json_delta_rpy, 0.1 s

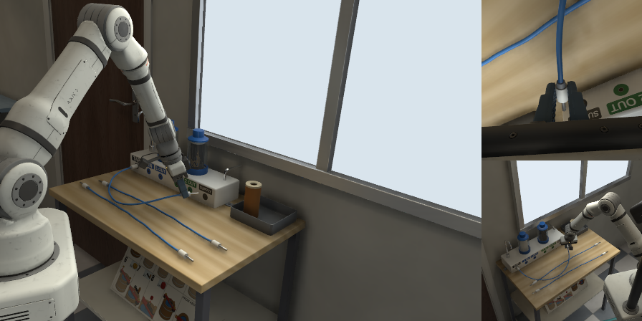R 525 329 69, 34 -2 -94, 7 100 0, 14. Camera 134 -813 616, 43 84 -33, 90 -43 8

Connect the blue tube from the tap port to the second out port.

{"arm": {"position": {"x": -6.4, "y": 10.3, "z": -0.8}, "rotation": {"roll": 0.0, "pitch": -0.1, "yaw": 4.2}, "grip": 0.00}}
